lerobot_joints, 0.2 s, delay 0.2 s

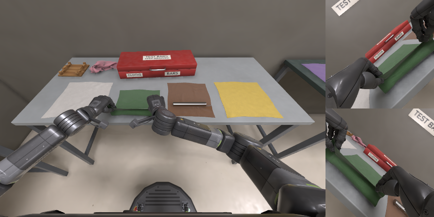R joints 47 15 -70 111 -7 -79 63, 481 57 920, 43 11 -90, 87 22 44, 0, tips 13 43 125, 18 52 126, 4 50 127, -12 47 121, -28 48 110. L joints 12 58 -24 123 22 -44 40, 481 255 917, 43 -11 -90, -87 22 -44, 0, tips 13 -43 125, 21 -51 126, 3 -49 126, -13 -47 122, -28 -49 109. Torso joints 309. Base. Head 0 49. Camera 83 2 1396, 64 0 -77, 0 -100 0
{"right_j1.pos": 46.9, "right_j2.pos": 14.9, "right_j3.pos": -69.8, "right_j4.pos": 110.8, "right_j5.pos": -6.8, "right_j6.pos": -79.0, "right_j7.pos": 63.2, "right_grip.pos": 0, "right_thumb_x.pos": 13.1, "right_thumb_y.pos": 42.7, "right_thumb_z.pos": 125.5, "right_index_x.pos": 17.5, "right_index_y.pos": 52.0, "right_index_z.pos": 125.8, "right_middle_x.pos": 4.1, "right_middle_y.pos": 50.2, "right_middle_z.pos": 126.7, "right_ring_x.pos": -12.2, "right_ring_y.pos": 46.9, "right_ring_z.pos": 121.2, "right_little_x.pos": -27.9, "right_little_y.pos": 48.4, "right_little_z.pos": 109.6, "left_j1.pos": 12.3, "left_j2.pos": 57.5, "left_j3.pos": -24.1, "left_j4.pos": 123.1, "left_j5.pos": 21.9, "left_j6.pos": -43.6, "left_j7.pos": 40.0, "left_grip.pos": 0, "left_thumb_x.pos": 13.3, "left_thumb_y.pos": -42.8, "left_thumb_z.pos": 124.7, "left_index_x.pos": 21.2, "left_index_y.pos": -51.2, "left_index_z.pos": 125.9, "left_middle_x.pos": 3.0, "left_middle_y.pos": -49.1, "left_middle_z.pos": 125.9, "left_ring_x.pos": -12.7, "left_ring_y.pos": -47.0, "left_ring_z.pos": 121.9, "left_little_x.pos": -27.6, "left_little_y.pos": -48.7, "left_little_z.pos": 109.3, "t1.pos": 309.3, "forward.pos": 0.0, "left.pos": 0.0, "turn_left.pos": 0.0, "pan.pos": 0.0, "tilt.pos": 48.6}

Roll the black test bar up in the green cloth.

{"right_j1.pos": 51.7, "right_j2.pos": 11.9, "right_j3.pos": -65.0, "right_j4.pos": 102.6, "right_j5.pos": 8.9, "right_j6.pos": -80.8, "right_j7.pos": 56.2, "right_grip.pos": 0, "right_thumb_x.pos": 17.5, "right_thumb_y.pos": 69.4, "right_thumb_z.pos": 114.9, "right_index_x.pos": 19.6, "right_index_y.pos": 35.3, "right_index_z.pos": 118.6, "right_middle_x.pos": 4.8, "right_middle_y.pos": 41.1, "right_middle_z.pos": 121.8, "right_ring_x.pos": -12.2, "right_ring_y.pos": 46.8, "right_ring_z.pos": 121.2, "right_little_x.pos": -27.8, "right_little_y.pos": 48.4, "right_little_z.pos": 109.6, "left_j1.pos": 28.0, "left_j2.pos": 55.5, "left_j3.pos": -32.5, "left_j4.pos": 115.6, "left_j5.pos": 37.2, "left_j6.pos": -54.7, "left_j7.pos": 30.8, "left_grip.pos": 0, "left_thumb_x.pos": 17.6, "left_thumb_y.pos": -66.2, "left_thumb_z.pos": 114.5, "left_index_x.pos": 19.8, "left_index_y.pos": -36.7, "left_index_z.pos": 120.0, "left_middle_x.pos": 4.3, "left_middle_y.pos": -42.2, "left_middle_z.pos": 122.4, "left_ring_x.pos": -12.7, "left_ring_y.pos": -47.0, "left_ring_z.pos": 121.9, "left_little_x.pos": -27.9, "left_little_y.pos": -49.4, "left_little_z.pos": 109.2, "t1.pos": 309.2, "forward.pos": -0.1, "left.pos": -0.1, "turn_left.pos": 0.0, "pan.pos": 0.0, "tilt.pos": 48.6}
